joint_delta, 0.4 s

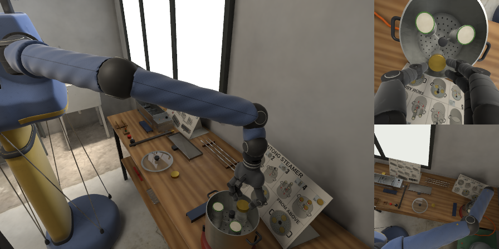R joints 94 60 -126 44 -68 24 -28, 738 -931 236, 0 0 -100, -28 96 0, 41, tips 0 -32 176, 15 31 178, -15 31 178. Torso joints 899. Base. Camera 296 -1335 916, 38 77 -51, 90 -44 -1

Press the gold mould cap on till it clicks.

R498501502503502498502481t500512499i500488499m500490499
